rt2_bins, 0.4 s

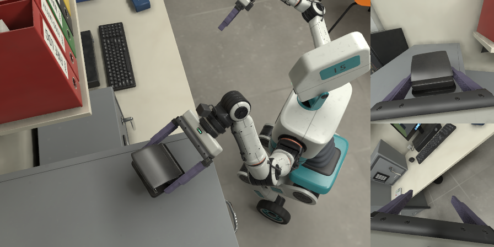R 576 -249 206, 33 62 -71, 15 -78 -61, 128. L 345 625 634, 40 84 -37, 90 -43 0, 114. Camera 125 818 1472, 24 -37 -90, -86 -52 -2

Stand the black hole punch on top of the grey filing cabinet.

0 128 128 128 128 128 128 0 128 128 105 128 128 128 47
